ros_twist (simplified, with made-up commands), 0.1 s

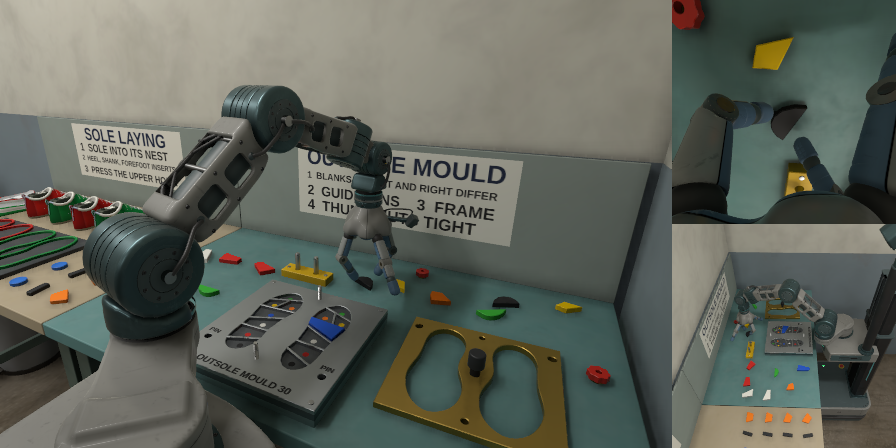R 646 -9 35, 0 0 -100, -76 65 0, 40, tips 0 -29 157, 124 0 139, 0 30 157, -124 0 138. Base. Camera -133 -315 450, 84 42 -34, 44 -90 0

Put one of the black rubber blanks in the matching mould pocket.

twist: {linear: {x: -0.003, y: 0.001, z: -0.029}, angular: {x: 0.00, y: 0.00, z: 0.00}}
gripper: {position: 0.037}
thumb: {thumb_x: 0.000, thumb_y: 0.020, thumb_z: -0.005}
index: {index_x: 0.000, index_y: 0.000, index_z: 0.000}
middle: {middle_x: 0.000, middle_y: -0.018, middle_z: -0.004}
ring: {ring_x: 0.000, ring_y: 0.000, ring_z: 0.000}
cmd_vel: {linear: {x: 0.000, y: 0.000}, angular: {z: 0.00}}
